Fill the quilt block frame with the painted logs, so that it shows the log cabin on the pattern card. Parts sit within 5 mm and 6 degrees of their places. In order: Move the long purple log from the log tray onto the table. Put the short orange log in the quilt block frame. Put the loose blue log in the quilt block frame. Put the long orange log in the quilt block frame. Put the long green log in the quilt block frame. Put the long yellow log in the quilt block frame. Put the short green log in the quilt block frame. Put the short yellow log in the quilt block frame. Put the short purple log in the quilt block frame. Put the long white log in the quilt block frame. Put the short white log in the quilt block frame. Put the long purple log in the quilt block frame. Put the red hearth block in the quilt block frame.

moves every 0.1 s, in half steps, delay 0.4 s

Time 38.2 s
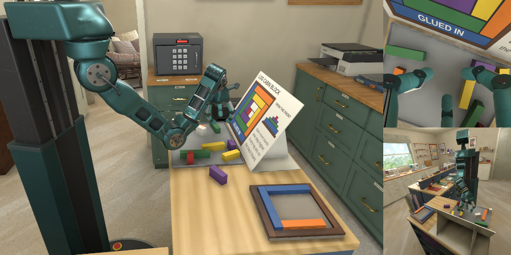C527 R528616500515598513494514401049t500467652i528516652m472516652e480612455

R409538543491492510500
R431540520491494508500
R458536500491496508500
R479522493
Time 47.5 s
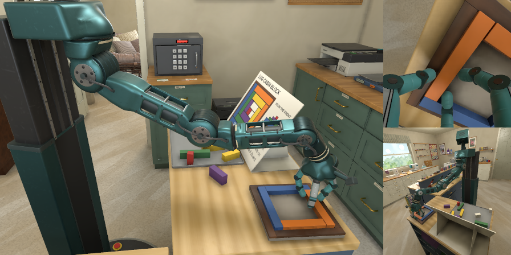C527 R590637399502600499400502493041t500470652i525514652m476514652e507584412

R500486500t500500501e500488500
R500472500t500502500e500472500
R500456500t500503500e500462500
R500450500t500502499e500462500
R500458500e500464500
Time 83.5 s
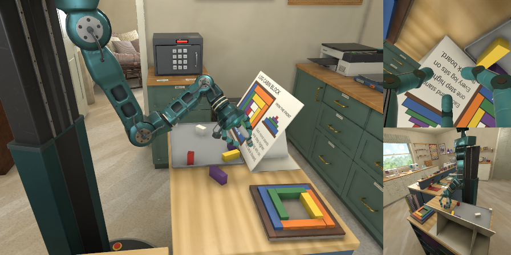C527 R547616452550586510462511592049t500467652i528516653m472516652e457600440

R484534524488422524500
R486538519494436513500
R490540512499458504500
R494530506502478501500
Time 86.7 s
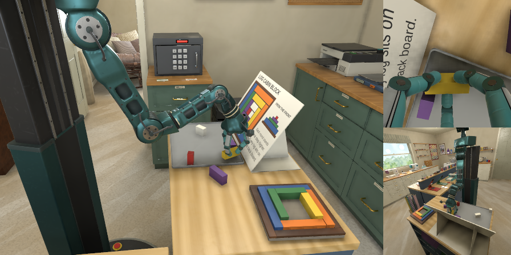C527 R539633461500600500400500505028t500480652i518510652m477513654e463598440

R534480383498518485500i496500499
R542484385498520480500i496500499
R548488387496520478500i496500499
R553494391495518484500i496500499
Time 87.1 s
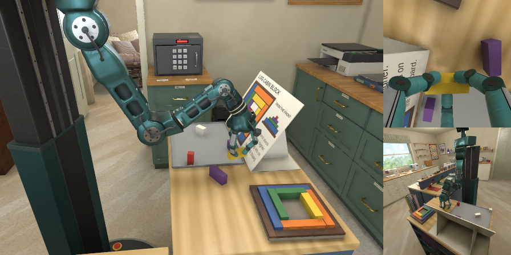C527 R542624442501600500401501516028t500480652i518510652m477513654e466597435

R559500393497516489500i496500499
R564504394498516493500i496500499
R566508397498516499500i496500499m508495497
R559512412501514511500i496500499m508495497
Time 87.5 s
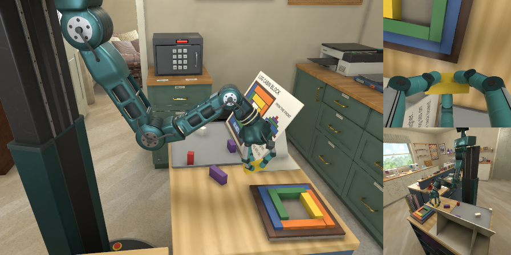C527 R552620417514599499406514530028t500480652i518510652m477513654e468596426

R549514429504512520500i496500498
R539516449506508521500i496500498
R527516467505504518500i496500499m508495497
R516516482503502511500i496500499m508494497
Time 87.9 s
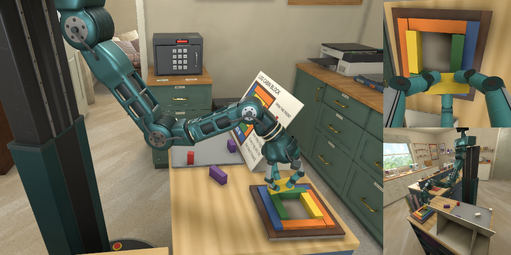C527 R565621393518598496411518541028t500480652i518510652m477513654e479589417

R509516490501502504500i496500499
Ri496500499m508494497
R501502498500500500500i496500499m508494497
Ri496500499m508494497
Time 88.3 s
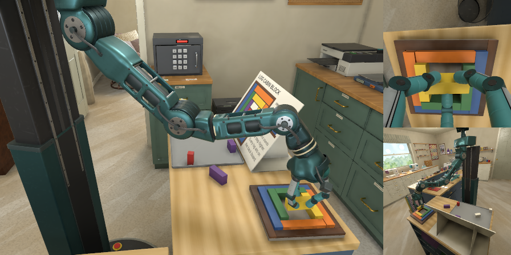C527 R574624381503600499412503547028t500480652i518510652m477513654e494574409

Ri496500499m508494497
Ri496500499m508494497
R501502503i496500499m508494497
R501504503499502502500i496500498m508494496
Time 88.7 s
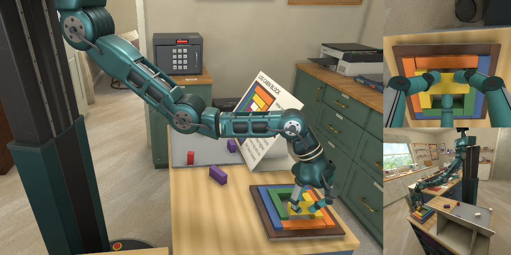C527 R575627380500600500412500548028t500480652i518510652m477513654e496571408

R501510503i496500498m508494496
R501516503i496500499m508494497
R499518502i496500499m508494497
R500516500i496500499m508494497
R499518497i496500499m508494497
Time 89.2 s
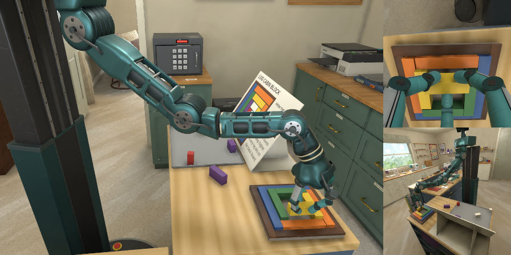C527 R575627380500600500412500548028t500480652i518510652m477513654e497571408

R499518497i496500499m508494497
R501514496i496500499m508494497
R501510496t500501499i497500499m506495497
R501508498t500501500i499500500m502498499
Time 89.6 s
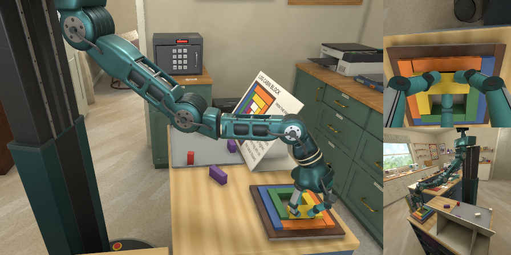C527 R575631380499600500412500548028t500480652i518510652m477513654e497570408

Rt500499500i501500500m499500500
Rt500498500i501501500m499501500
Rt500497500i502501500m499501500
R501498498t500496500i503502500m498501500
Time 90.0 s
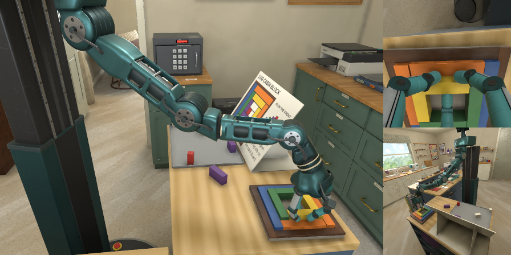C527 R575634379499600500412500548028t500480652i518510652m477513654e497570408

Rt500492500i506504500m496502499
R500496500t500489500i509505500m494503499
Rm496502499
Rt500496501m499501500
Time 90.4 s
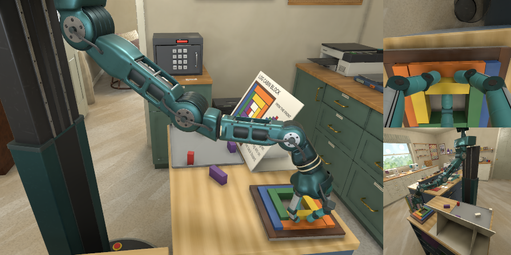C527 R575635379499600500412500548031t500479652i518511652m475514654e497570408

hold
R500498500m501499500
R500482500
R499464502
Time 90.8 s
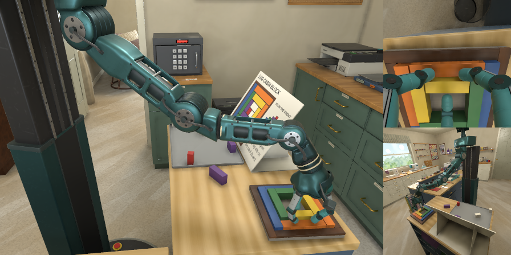C527 R575634379499600500412500548048t500468652i526515652m471517653e497570408

R498456506499498496500
R494460513497498491500
R488468524493496481500
R485476535490492472500
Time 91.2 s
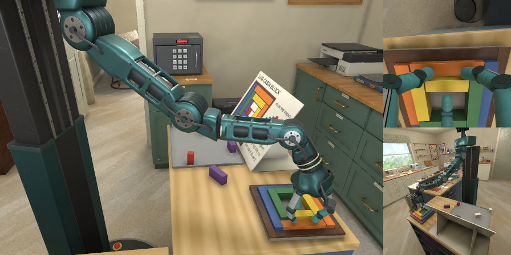C527 R575633379499600500412500548049t500468653i528516652m471517653e497570408

R479480554489490463500
R472478571487488460500
R465478592491482470500
R462482608497478482500
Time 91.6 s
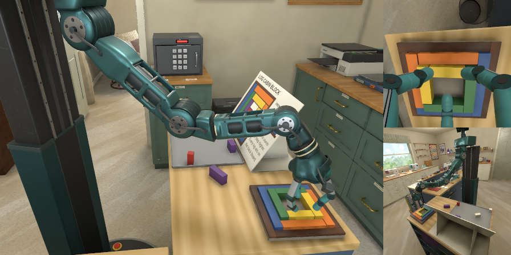C527 R574624382508600497412508547049t500468653i528516652m471517653e491577411

R462488616500476492500
R461492618501476498500
R462496616501476503500
R461498618503476505500
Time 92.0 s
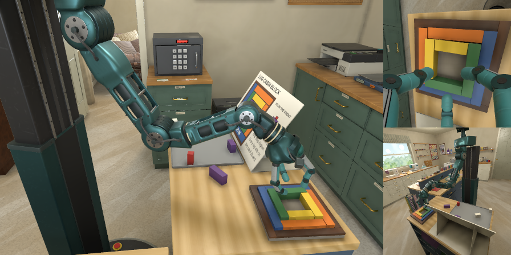C527 R569619397534594491414535536049t500468653i528516652m471517653e473593420

R459502617503476509500
R461504618502476515500
R463508618499476523500
R466512617499476529500
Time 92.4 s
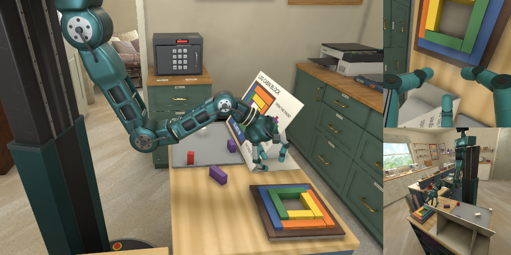C527 R560616422538592497410538520049t500468653i528516652m471517653e462599428

R466518615495478536500
R465522613493478537500
R468530603493480529500
R472536583497484518500
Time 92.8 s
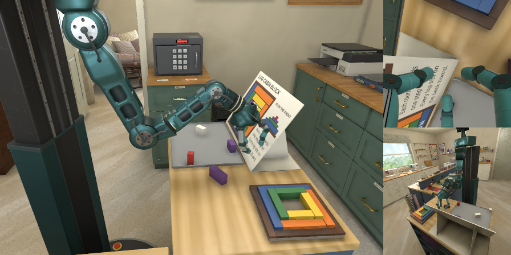C527 R551617448528596503404528504049t500468653i528516652m471517653e461599435

R482538551500490508500
R493534523
R496522505500498500500
hold
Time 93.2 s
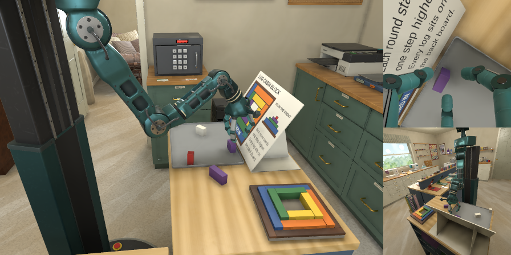C527 R542622472504600500401504487049t500468653i528516652m471517653e468594445

hold
hold
R500508500503500499500
R500516500t500504500i498499501m503498500
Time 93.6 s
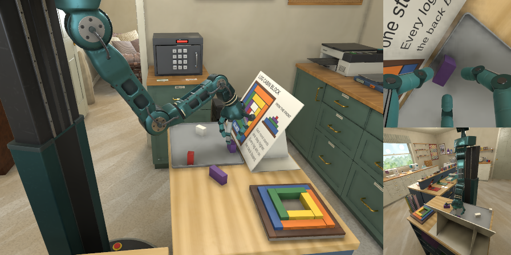C527 R539629479500600499402499482049t500468653i528516652m471517653e467594447

R500520500t500506500i496498501m505497500
R500520500t500506500m505497500
R500514500t500506500i495497500m505497500
R500508500t500506500i494497500m505497500
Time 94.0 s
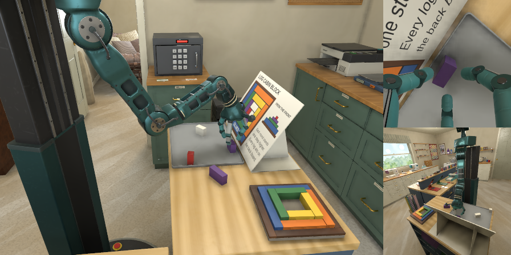C527 R539631479500600500402500482049t500468653i528516652m471517653e467595447

Rt500506500i495497500m505497500
R498502499t500500499i494497499m501500499
Rt500500499i493496499
R500502500
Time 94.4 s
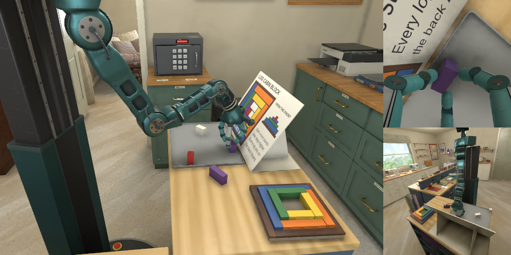C527 R540634479500600500402500482036t500475653i524514653m477513653e466595446

Rt500503499i498499499m502499499
Rt500506498i497498498m506496498
hold
Rm504497499
